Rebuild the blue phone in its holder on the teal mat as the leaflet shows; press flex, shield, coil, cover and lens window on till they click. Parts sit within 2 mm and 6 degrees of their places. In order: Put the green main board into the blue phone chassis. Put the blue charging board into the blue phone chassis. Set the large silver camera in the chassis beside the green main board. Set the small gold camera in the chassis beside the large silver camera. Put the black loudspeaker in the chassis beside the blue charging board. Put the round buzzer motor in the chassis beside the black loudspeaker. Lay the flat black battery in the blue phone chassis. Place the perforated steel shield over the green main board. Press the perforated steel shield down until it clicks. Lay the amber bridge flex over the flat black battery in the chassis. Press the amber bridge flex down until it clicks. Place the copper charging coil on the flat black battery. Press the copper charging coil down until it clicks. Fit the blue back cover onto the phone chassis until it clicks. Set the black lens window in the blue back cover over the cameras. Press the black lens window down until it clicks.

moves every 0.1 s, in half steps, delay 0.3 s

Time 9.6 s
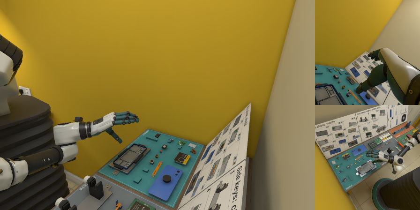C522 R472589405578558526555418517096t515488623i521606624m504606625r487607622l472604602e400564314

hold
hold
hold
hold
hold
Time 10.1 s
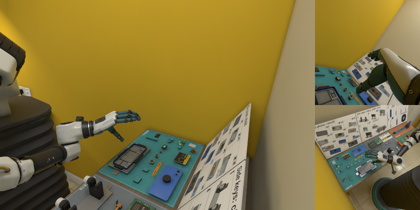C522 R472588407577557526554418518096t515488623i521606624m504606625r487607622l472604602e402563314

hold
hold
hold
R499498503i499500500m500490500r500497501
Ri497500500m500466493r500476499l501488505
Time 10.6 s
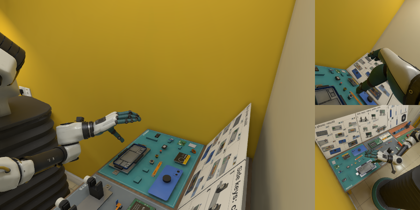C522 R472588406577558526555418518096t515488623i521606624m504606625r487607622l472604602e402563314

Ri495500500m501446471r501442481l504457504
Ri495500500m502453457r502441455l507438480
Rm501475463r502465451l505452456
Rr501491470l502480458
Rm501498493l500499479
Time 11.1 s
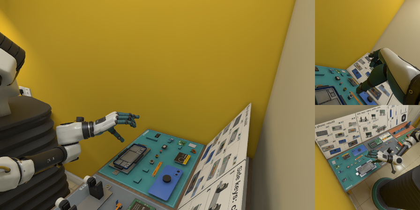C522 R472588406577558526555418518075t515488623i516605624m505551597r489548601l476558604e403563314

Rm501500495r501500498l501501495
Rr501500498l501500498
R499500503498502501500t500504502i500492502m500500498r500501495l501501497
R505508504497514514500t500512501i500483498
R511520502496528529500t500512501i500484497r500500498
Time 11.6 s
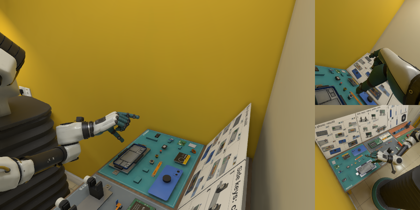C522 R472588406577558526555418518072t515488623i515605624m507544575r490540570l479538562e403563314

R515530504498540543500t500512500i500487489
R518538505498546550500t500506499i500495493
R519542504504550555500t500503497i500497493
R521544503508550555500t500504494
R522544500513552554500t500505492
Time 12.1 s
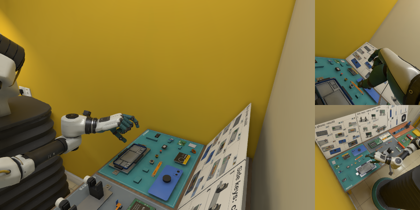C522 R475595405565576508576435504045t515503625i515583616m506543575r490540566l479539560e389579329

R519542497515550550500t500504493
R517534496515544540500t500504496i500498500
R514526495513536530500t500507501i501493499m500500498r500500498l500500499
R508514497510522518500t499501497i500501501m500500499r500500499l500499500
Ri500503501m500500501
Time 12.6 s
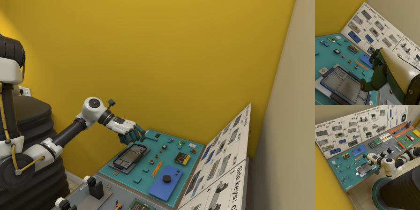C522 R478607404528596499590474465037t516510616i515582613m506543575r490540566l479539560e399590350

Rt500498496m500500501r500500501l500500501
hold
hold
R524496518504500499500t501505494i501495494
R548494532510500500500
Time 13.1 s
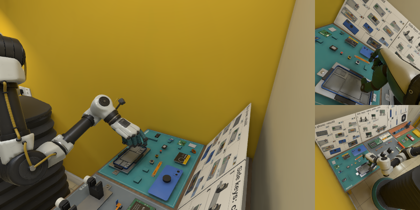C522 R479609404520598501588482455036t515512612i515582614m506543574r490540566l479539560e403589351

R575500550514500500500i501496496
R588510559517498500500t500504499i500497499
R594518564519498499500t500506499i500494498m500500499r500500499l500500499
R594522564521498498500t500502500i500498500m499500500r500501500
R594526564521500498500t501504499i501495499m500500499r500500499
R593528563521500498500t501499500i500501501m500500501r500500501
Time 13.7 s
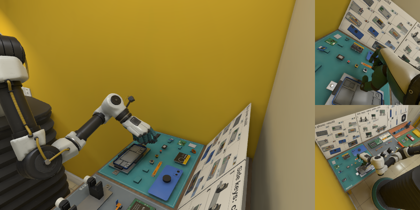C522 R494610414520597511588487454026t516518607i516575608m506543574r490540566l479539560e417588359

R593530563521500498500
R592532561521500498500l500500501
R588536559518500498500
R581538556518500498500i500501500
R562538545515500497500r500500499
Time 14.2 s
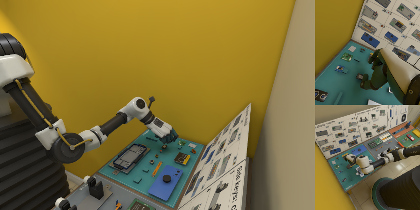C522 R517617430520594527588495453023t517520606i517573608m506543575r490540566l478539559e428585375

R542532530511500498500
R520520515
hold
R497498499
hold
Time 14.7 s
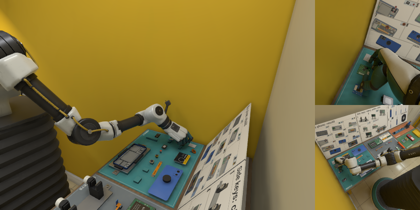C522 R534626441520590538588500452024t517520606i517574608m506543575r490540566l478539560e434580389

hold
hold
hold
R496496498
hold
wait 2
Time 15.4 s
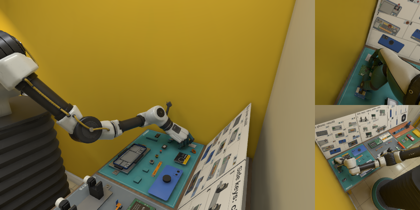C522 R534627441521590538588500452024t517520606i517574608m506543575r490540566l478539560e434580390

R500502507
R501508516
R501512516
R498510508
R498506501502500499500
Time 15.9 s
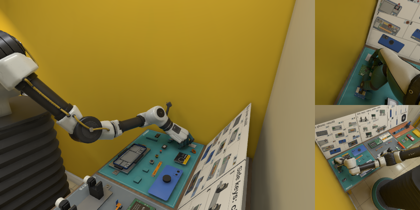C522 R534628442521590538588500453024t517520606i517574608m506543575r490540566l478539560e434580391

hold
hold
Rt499499501
Rt500504500i501495500
Ri500495500
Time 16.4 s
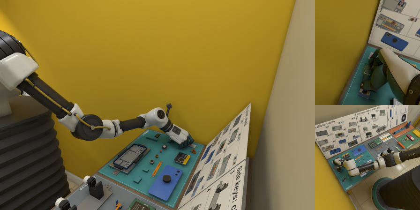C522 R534630443521590539588500452024t517520606i517574608m506543575r490540566l478539560e434579393

Ri500495500
Rt500501500i500499500
Ri500497499m500500499l501500499
Rt500503499i501496498m500500497r500500497l501500497
R497494499t499503499
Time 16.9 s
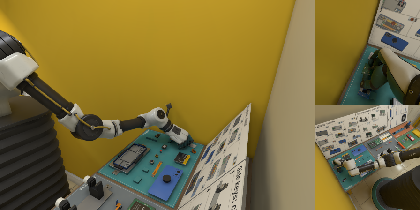C522 R534630443521590539588500453020t517522607i517571608m506543575r490540566l478539560e434579393

R497490499t499504499i501495499m500500497r500500497l501500497
R497484499t499503499i500496499m500500497r500500497l500500498
R497476499m500500497l500501498
R497476499m500500497r499501498
hold
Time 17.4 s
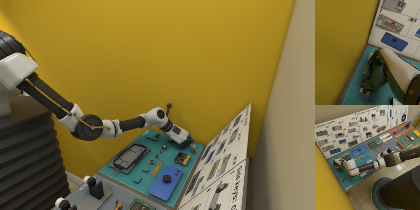C522 R534629443521590539588500453020t517522607i517570608m506544570r490540562l479539556e434580392

R497492499
hold
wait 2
R477480494
R455466487
R425464478499500503500
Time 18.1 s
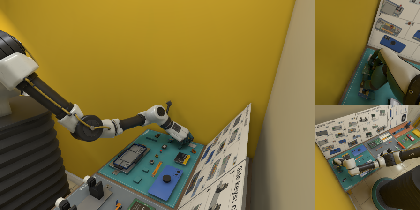C522 R534627443521590539588500453020t517522607i517570608m506544568r490541560l479540555e434580392

R406470472
R394480468501500504500
R391486468501500504500r500501500
R389492469r500501499l500500499
R389496469499500506500t500504498i501495498m500501499
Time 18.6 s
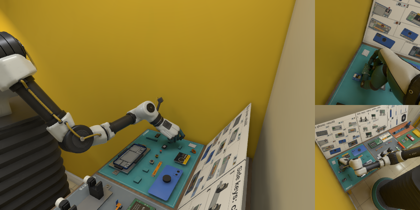C522 R520621439520590538588501452020t517522607i517570608m506544568r490541560l479540555e428585381

R389500469m500501498r500501498l500501498
R391504470499498506500
R396510471501498504500m500500498
R407514473501500504500r500500499
R429518481
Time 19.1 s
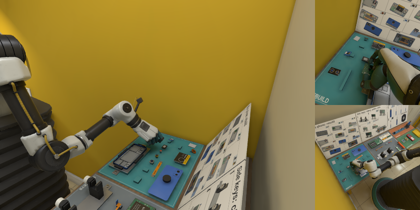C522 R491620430517591538588504452020t517522607i517570608m506545566r490542558l478541553e409591364

R453520488
R478514496t500503499i501496498
R493506500t500502499i500496499m500500502r500500501l501499501
Rr500500502
Rm500500502
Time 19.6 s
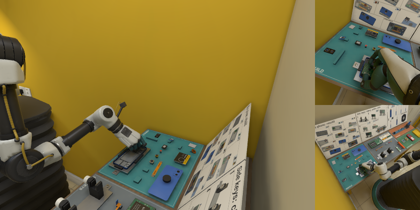C522 R476624425515591539588505452020t517522607i517570608m506544565r490542558l478541553e394593359

Rl500500501
hold
hold
R498498504
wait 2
R499498503
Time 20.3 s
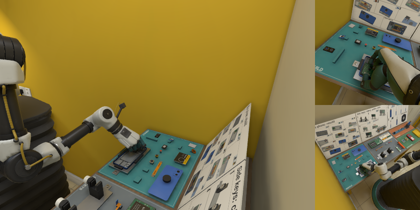C522 R476624425515591539588506452020t517522607i517570608m506544567r490542560l478540554e394593359

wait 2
R500500500500498500500
R500502500
hold
R498502501
hold
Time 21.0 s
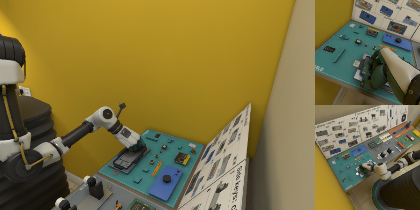C522 R476625426515591539588506453020t517522607i517570608m506544567r490542560l478540554e394593359

hold
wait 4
Rt500501499i501498499
Rt500499500i500499500
Rt500498500i500502500
Rt499497500i499503500
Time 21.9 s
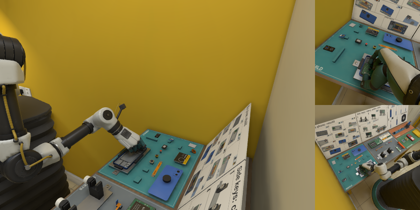C522 R476625426515591539588506453020t517522607i517570608m506544567r490542560l478540554e394593358

Rt500498500i500504500m500500502r500499502l500500501
Rm500499504r500498503l500500502
R498494501i500501499m500499505r500499504
R498490501t500501500i500500499m500500504r500499503l500500502
R496486498m500500503r500500502
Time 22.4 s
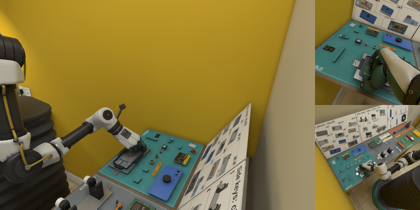C522 R476625426515591539588506453025t517519607i517574608m506544569r490541561l478540555e394593358

R492482491r500500502l500500502
R492482488
R494488492
Rl501499501
Rl501499501
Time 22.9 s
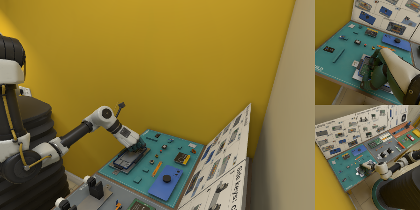C522 R475623424515591539588506453023t517520607i517574607m506543574r490540565l478540558e394592356

hold
R501496504t500505500i500495500
R519490514498498501500
R542482522497494502500t500503500i500498500
R570482535495490503500t500501499i500499499r500500499l500500499
R585490544493488504500t500501500i500499500r500500501l500499500
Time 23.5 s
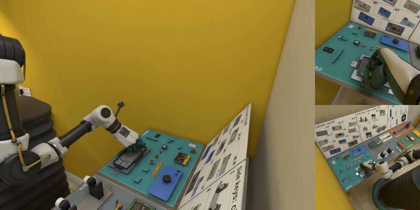C522 R476622424514591539588506453018t517524607i517570608m506543574r490540566l479539559e396592357

R594498550492488506500t500499500i500498500r500501500l501500500
R597500550492486506500t500500501r500500501l500500501
R596502549492486506500t500502500i500498500r500500499l500501500
R594506550493486504500t500501500i500500501r499500500l500500501
R589510546492488503500r499500500
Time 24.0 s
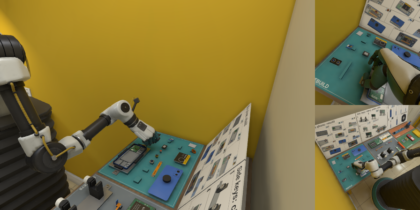C522 R496620434507594535592507462016t517525607i517568607m506543574r490540566l479539559e415590368

R582514543494490502500i500501500r500500501
R564518534494492502500
R543518524496494501500
R521512513497496499500l500500499
Rr500500499
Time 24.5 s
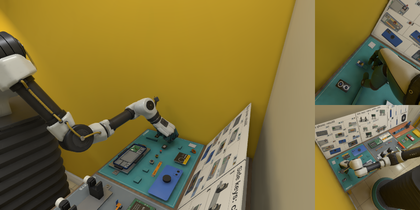C522 R517624444500595530595509470015t517526607i517569608m506543574r490540567l479539560e430583386

hold
hold
hold
hold
hold
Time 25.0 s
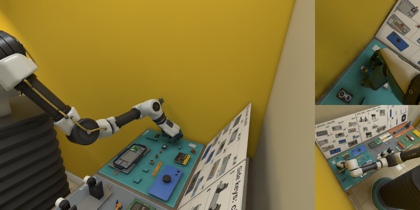C522 R520626446500596528596509472015t517526607i517569608m506543574r490540566l478539559e431582389

R497496499
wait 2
R500504507501502497500
R502510513499506496500
R500514514
R498510508498502497500
R497508502
R497502499
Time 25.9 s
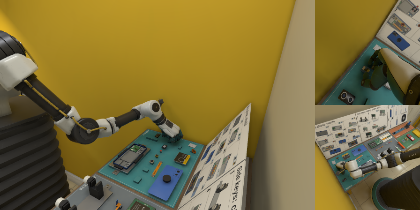C522 R520628448502596528595507470015t517526607i517569608m506543574r490540566l478539559e430582392

hold
hold
Rt501505500i501495500
hold
Ri500495500
Ri500495500
